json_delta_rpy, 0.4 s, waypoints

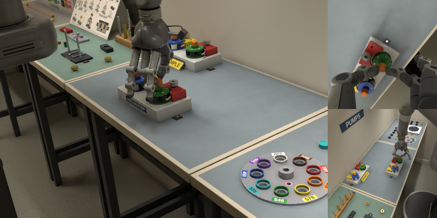R 428 -54 104, 0 0 -100, -89 -46 0, 14, tips 0 -20 158, 30 94 176, 0 17 160, -30 95 176. Base. Camera -175 -1113 602, 45 78 -44, 84 -54 -10

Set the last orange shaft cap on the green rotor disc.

{"arm": {"position": {"x": 0.0, "y": 0.3, "z": -9.7}, "rotation": {"roll": 0.0, "pitch": 0.0, "yaw": 0.5}, "grip": 0.00, "thumb": {"thumb_x": 0.0, "thumb_y": 4.0, "thumb_z": -2.7}, "index": {"index_x": 0.0, "index_y": -0.1, "index_z": 0.1}, "middle": {"middle_x": 0.0, "middle_y": -6.7, "middle_z": -3.7}, "ring": {"ring_x": 0.0, "ring_y": 0.1, "ring_z": -0.1}}, "base": {"forward": -0.1, "left": 0.0, "turn_left": 0.0}}
